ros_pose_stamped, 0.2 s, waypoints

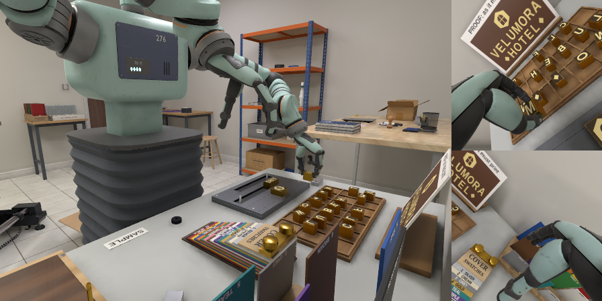R 467 -85 251, 0 0 -100, 100 0 0, 81, tips 13 -10 103, 18 89 104, 3 90 105. L 438 265 78, -4 0 -100, -100 -6 4, 10, tips 13 -23 104, 13 -56 105, 5 -36 55. Base. Camera 713 -421 303, -64 74 -22, 76 65 0
right_pose: {position: {x: 0.4670, y: -0.0855, z: 0.2507}, orientation: {x: -0.707, y: -0.707, z: 0.001, w: 0.000}}
right_gripper: {position: 0.0806}
right_thumb: {thumb_x: 0.0126, thumb_y: -0.0103, thumb_z: 0.1033}
right_index: {index_x: 0.0178, index_y: 0.0890, index_z: 0.1043}
right_middle: {middle_x: 0.0034, middle_y: 0.0896, middle_z: 0.1053}
left_pose: {position: {x: 0.4376, y: 0.2648, z: 0.0781}, orientation: {x: 0.726, y: -0.687, z: -0.016, w: 0.013}}
left_gripper: {position: 0.0103}
left_thumb: {thumb_x: 0.0132, thumb_y: -0.0233, thumb_z: 0.1038}
left_index: {index_x: 0.0135, index_y: -0.0561, index_z: 0.1049}
left_middle: {middle_x: 0.0055, middle_y: -0.0364, middle_z: 0.0552}
base: {forward: 0.0000, left: 0.0000, turn_left: 0.000}

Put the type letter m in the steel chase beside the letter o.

right_pose: {position: {x: 0.4672, y: -0.0855, z: 0.2504}, orientation: {x: -0.707, y: -0.707, z: 0.002, w: 0.000}}
left_pose: {position: {x: 0.3885, y: 0.2432, z: 0.0747}, orientation: {x: 0.716, y: -0.697, z: -0.030, w: 0.025}}
left_gripper: {position: 0.0000}
left_thumb: {thumb_x: 0.0142, thumb_y: -0.0346, thumb_z: 0.1010}
left_index: {index_x: 0.0148, index_y: -0.0449, index_z: 0.1018}
left_middle: {middle_x: 0.0055, middle_y: -0.0364, middle_z: 0.0544}
